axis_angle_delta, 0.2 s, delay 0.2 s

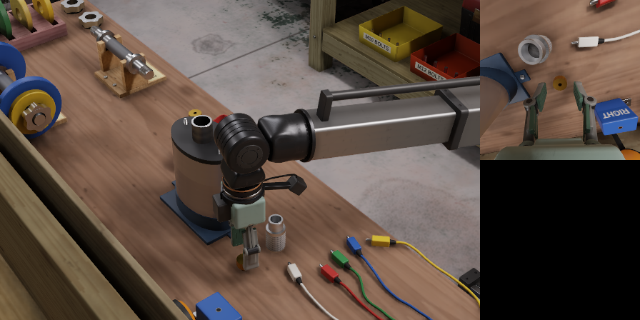R 931 -272 44, 0 0 -100, 29 96 0, 49. Camera 1491 504 1011, -45 -63 -63, -80 60 -2

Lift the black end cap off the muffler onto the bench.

position: -0.3 -1.7 10.1; rotation: 0.00 -0.01 1.00 5.5
